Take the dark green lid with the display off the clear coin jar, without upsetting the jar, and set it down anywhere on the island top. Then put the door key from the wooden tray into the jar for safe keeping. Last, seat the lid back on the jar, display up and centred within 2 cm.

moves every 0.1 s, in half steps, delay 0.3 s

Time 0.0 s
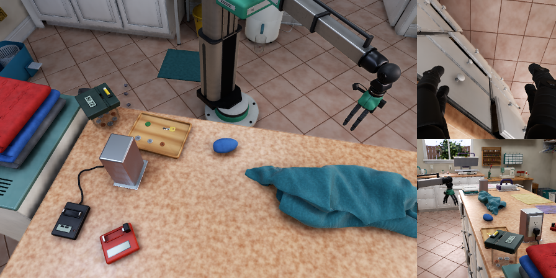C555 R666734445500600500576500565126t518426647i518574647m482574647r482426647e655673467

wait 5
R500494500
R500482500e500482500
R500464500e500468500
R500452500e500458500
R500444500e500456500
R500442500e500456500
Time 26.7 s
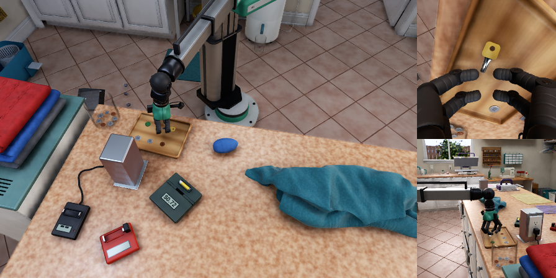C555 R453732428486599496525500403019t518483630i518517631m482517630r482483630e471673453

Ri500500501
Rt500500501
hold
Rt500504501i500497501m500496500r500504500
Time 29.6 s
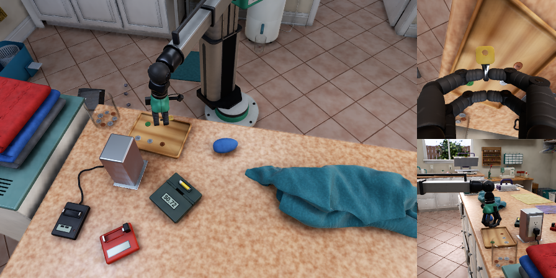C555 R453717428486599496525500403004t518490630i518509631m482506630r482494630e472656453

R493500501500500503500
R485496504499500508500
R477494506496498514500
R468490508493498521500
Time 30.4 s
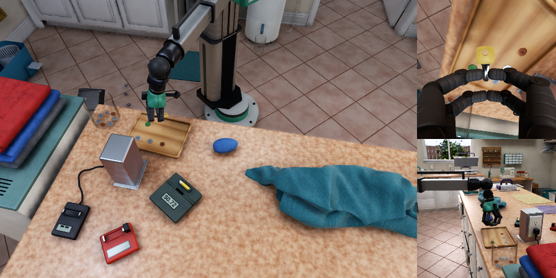C555 R446714429474596493526500404004t518490630i518509631m482506630r482494630e472655456

R437466514491498533500
R431462516491496533500
R424460517489496532500
R417462518490496529500
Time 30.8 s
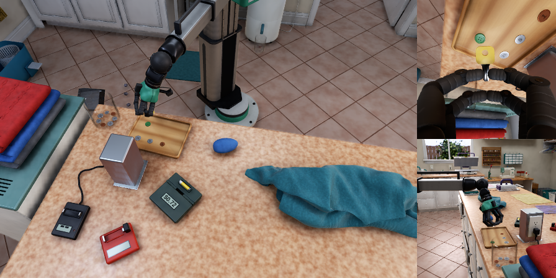C555 R433708432452586486528500404004t518490630i518509631m482506630r482494630e473655463

R410468518493496523500
R408476519495496517500
R405486519497496510500
R404494520498496504500
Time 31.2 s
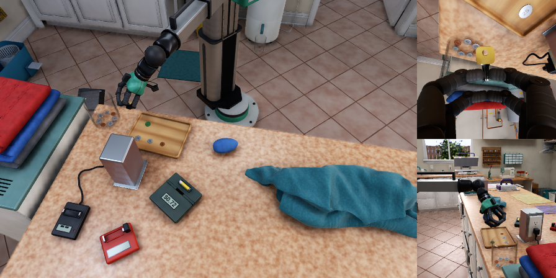C555 R415699436434572478531500405004t518490630i518509631m482506630r482494630e468655471

R411502517499496498500
R424508514502498496500
R455516508504498489500
R483524501506500485500
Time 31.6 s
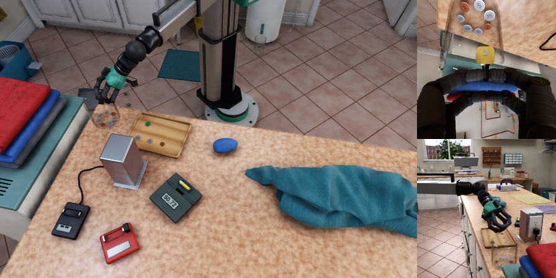C555 R392697441432569475534500406004t518490630i518509631m482506630r482494630e447655477

R494526499506500482500
R497526500506500482500
R498520501506500485500
R500514500505500491500
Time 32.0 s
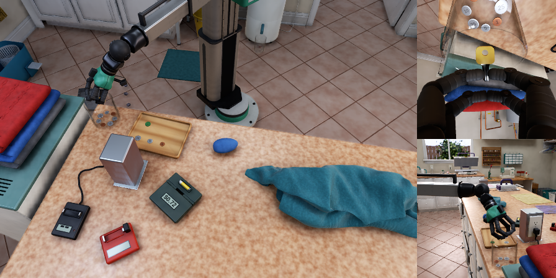C555 R385702442439576477535500406004t518490630i518509631m482506630r482494630e437655476

hold
hold
R500502500
hold
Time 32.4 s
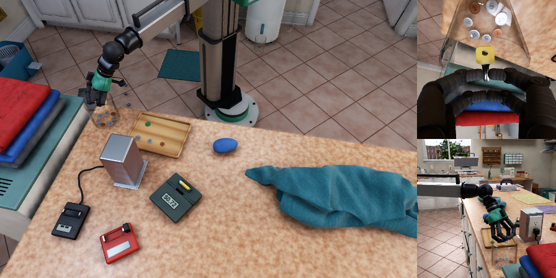C555 R385705442445581480535500406004t518490630i518509631m482506630r482494630e434655475

hold
hold
Rt500502499i500497498m500498499r500502499
Rt500500501i500499500m500499500r500501500
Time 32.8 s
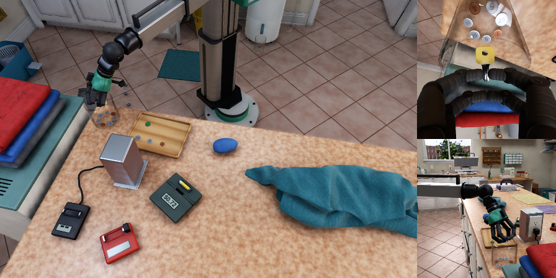C555 R385705442445581480535500406004t518490630i518509631m482506630r482494630e434655475

Rt500498500i500502500m500502500r500498500
Rt500497500i500503500m500503500r500497500
Rt500494500i500506500m500507500r500492500
Rt500493500i500508500m500510500r500489500
Ri500507500m500509501
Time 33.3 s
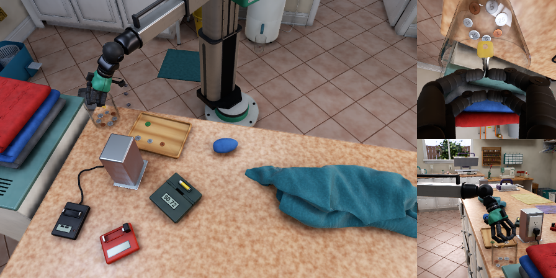C555 R385705442445581480535500406007t518488631i518511631m482508630r482492630e434655475

Rr500494501
hold
hold
Rm500501500
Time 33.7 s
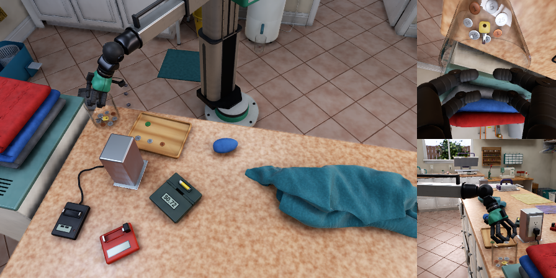C555 R385705442445581480535500406021t518481631i518518631m482518630r482482630e434655475

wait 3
R502496499498500501500
R503490500497500505500
R504482502496500514500
R504474502494500518500
R504472502492500519500
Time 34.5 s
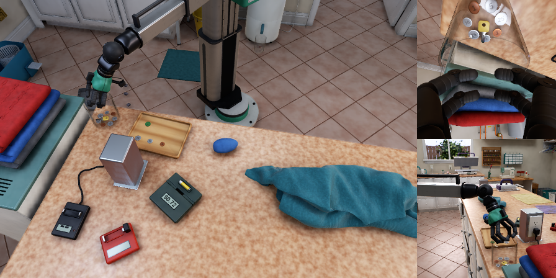C555 R385705442445581479535500406022t518481631i518519631m482519631r482481631e434655475

R504470502492500519500
R503476500494500515500
R500484500496500511500
R500492500
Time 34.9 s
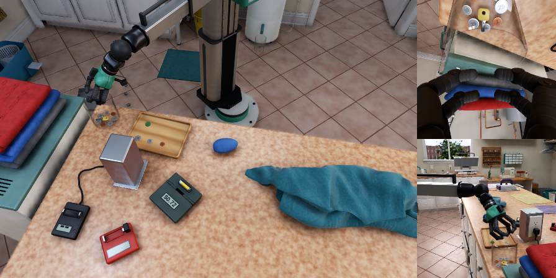C555 R386699442435572475535500406022t518481631i518519631m482519631r482481631e440655477

hold
hold
hold
Rt500496502i500504502m500503502r500496502
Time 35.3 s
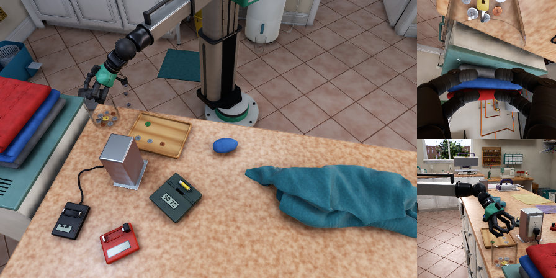C555 R386696442430566474535500406022t518481631i518519631m482519631r482481631e443655479

Rt500478510i500522511m500522511r500478511
Rt500447510i500553512m500554512r500447512
Rt500434498i500572498m500572498r500428498
Rt500444487i500562486m500562486r500438486
hold
Rt500486492
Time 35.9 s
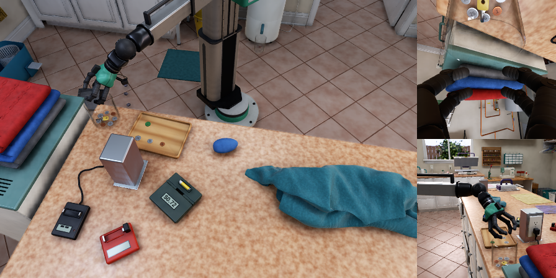C555 R386696442430566474535500406093t518445643i518553645m482554645r482447645e443655479

Ri500504497
hold
R505498496498500501500t500511509i500490506m500491506r500509506
R514492492498498504500i500486508m500487508r500513508
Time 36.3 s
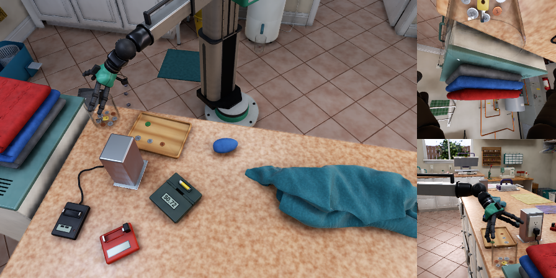C555 R386696442430566474535500406126t518400628i518602629m482602629r482398629e443655479

R530486484496498508500t500511509i500487508m500488507r500512508
R547480473493498511500t500505504i500495503m500490506r500510506
R561474461486498511500t500504503i500496503m500496503r500504502
R572468453477502510500t500502501i500498501m500497501r500504502
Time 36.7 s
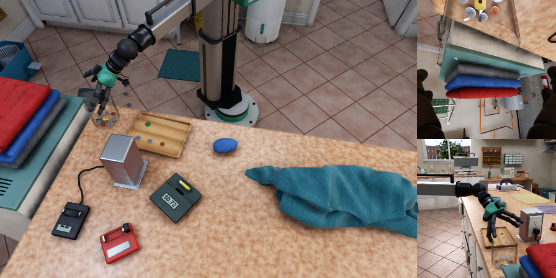C555 R388695441429565473536500407126t518409636i518592635m482593635r482407635e445655479

R580468447469506506500t500508504i500488506m500489505r500513506
R582472443464510500500t500502501i500498501m500497502r500502501
R578476441458514492500t500507503i500491504m500489505r500509504
R574482439450516486500t500497499i500503499m500504499r500495498
